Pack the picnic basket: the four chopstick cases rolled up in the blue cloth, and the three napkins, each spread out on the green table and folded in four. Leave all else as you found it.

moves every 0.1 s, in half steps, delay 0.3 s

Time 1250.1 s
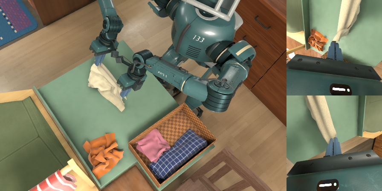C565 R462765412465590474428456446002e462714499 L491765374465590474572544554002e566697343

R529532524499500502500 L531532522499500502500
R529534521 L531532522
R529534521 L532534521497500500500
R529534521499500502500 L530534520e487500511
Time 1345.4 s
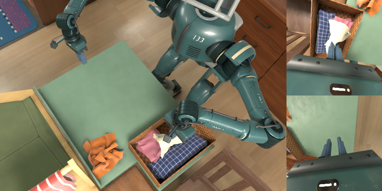C565 R443776421520594473437534570020e460729506 L539757328490599492439500579003e615723321

L500500500503468502500
L499500502503466502500
L499500502503464502500
L497500500503466502500
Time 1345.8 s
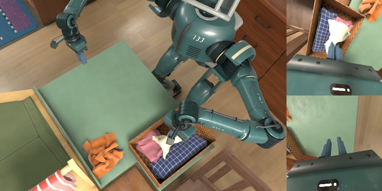C565 R443776421520594473437534570020e460729506 L538757328490599493427498568003e615723321

L497498500503466502500
L498498503502464504500
L498500503502466504500e503492502
L499500502504466505500
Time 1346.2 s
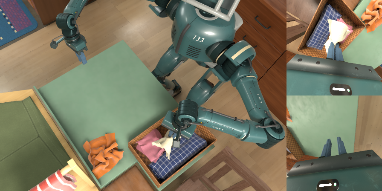C565 R443776421520594473437534570020e460729506 L538757328490599492412495547003e615723321

L499500502505466504500
L499502502503466502500
L498504503502466504500
L496506505502466507500
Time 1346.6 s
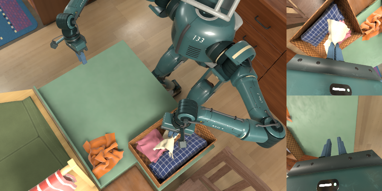C565 R443776421520594473437534570020e460729505 L538757329489599492403491522003e615722322

L496506505501466508500
L495508506501466508500
L495510506500466510500
L495512506500466510500
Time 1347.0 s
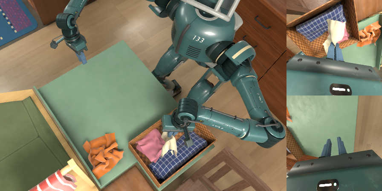C565 R443776421520594473437534570020e460729505 L537758330488599491401487496003e615723322

L494514508502468511500
L494516508502468511500
L496516509501468513500
L496514509501470513500
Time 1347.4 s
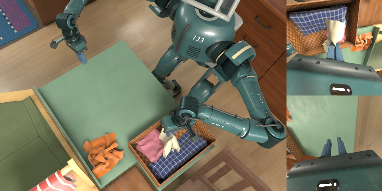C565 R443776421520594473437534570020e460729505 L536760331483598488406480471003e616724322

L495512506500476510500e504500501
L496508505500484507500e504496501
L498504503501490506500
hold
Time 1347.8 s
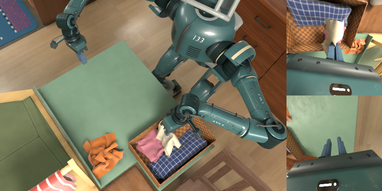C565 R443776421520594473437534570020e460729505 L535763333478596484418472450003e618725322

hold
hold
hold
hold
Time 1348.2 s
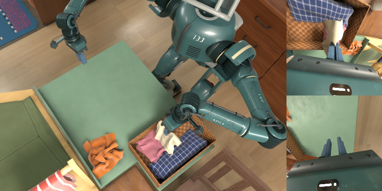C565 R443776421520594473437534570020e460729505 L534764333475595482424469443003e618725322

hold
hold
L500502500
L499504502499498502500
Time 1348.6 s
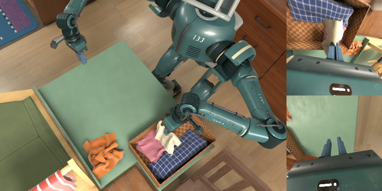C565 R443776421520594473437534570020e460729505 L534764333475595482424470443003e618725322

L499510502498498503500
L500518503495500506500
L502526504493500510500
L504532505492500511500
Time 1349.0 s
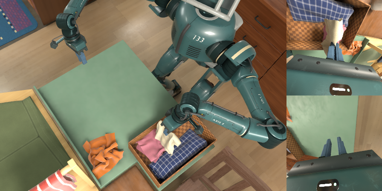C565 R443776421520594473437534570020e460729506 L534765333475595481424469443003e618725322

L505534506493500510500
L508536509495500506500
L512536511
L517534515
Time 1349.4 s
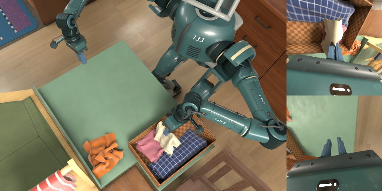C565 R443776421520594473437534570020e460729506 L535771334468592476427460445003e621728322

L521530518
L526528519
L526524519
L526522519504500495500
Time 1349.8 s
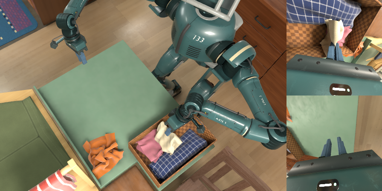C565 R443776421520594473437534570020e460729506 L537778337467591475428458445003e625731322

L527522520507500490500
L529520521509500487500
L529518521512500484500
L530518520513500482500
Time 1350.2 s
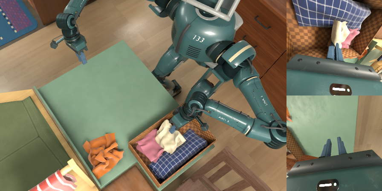C565 R443776421520594473437534570020e460729505 L543784341469592476427461445003e628733323

L530520520512500484500
L529522518512500484500
L527522520511500485500
L527524520511500485500e500500500
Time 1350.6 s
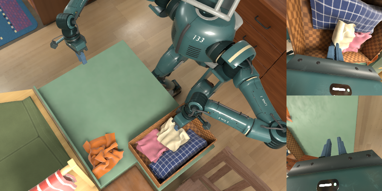C565 R443776421520594473437534570020e460729506 L549788346479597484423474442003e629734323

L526524519511500485500e501496498
L523522517509500487500
L519518514507500490500
L515514511505500494500
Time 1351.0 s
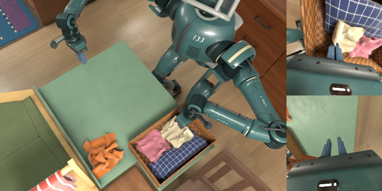C565 R443776421520594473437534570020e460729505 L555793350490599493421488440003e629735323

L508508506504500495500
L503504502
hold
hold
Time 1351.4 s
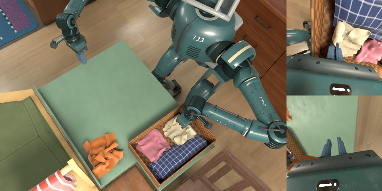C565 R443776421520594473437534570020e460729505 L559797353496600498420496440003e629735323

hold
hold
hold
hold
L500502500
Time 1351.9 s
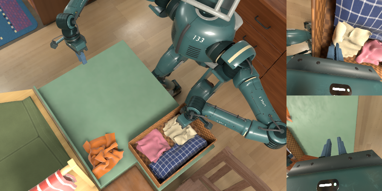C565 R443776421520594473437534570020e460729505 L559797353497600498420497440003e629735323

L502502501500498500505
L503496502
L505488504500500500512
L505474504
L505464504
L502458501
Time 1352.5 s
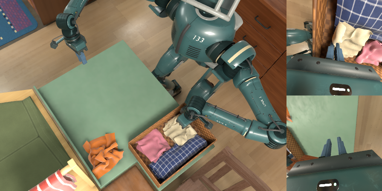C565 R443776421520594473437534570020e460729505 L559797353497600498421497439006e629735323

L500458500501500498500
L497456498502500497500
L494458498502502497500
L490460497500504497500
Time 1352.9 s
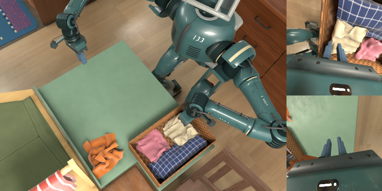C565 R443776421520594473437534570020e460729505 L560790354497600498420497440018e630734324

L486460495500506497500
L482464494501508498500
L478466493501510498500
L475468494501512498500
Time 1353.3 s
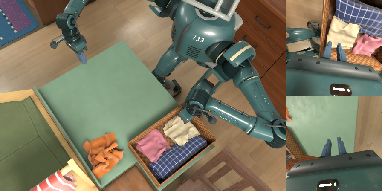C565 R443776421520594473437534570020e460729505 L559781353499600499420498441018e628731323

L472468492500512500500
L470472490500514500500e472480497
L467474491500516500500e470480498
L465478490500520500500e470484498
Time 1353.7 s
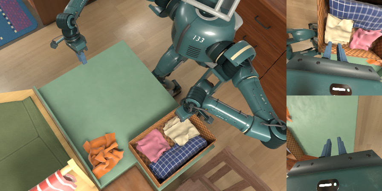C565 R443776421520594473437534570020e460729505 L555773352500600500415500447018e622728322

L465480490500522500500
L463484490500524500500
L462486492500526500500
L461486489500528500500
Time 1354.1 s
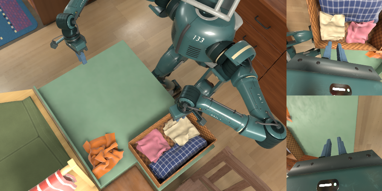C565 R443776421520594473437534570020e460729505 L548767350500600500409500458018e616724322

L461486489499530502500
L460488490500532503500
L460492490502532501500
L461494489500532500500
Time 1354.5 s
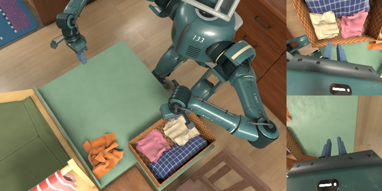C565 R443776421520594473437534570020e460729505 L540763348501600500403501476018e608722321

L460494490499534502500
L463496490499532502500
L469498492500526500500
L479500495500518500500
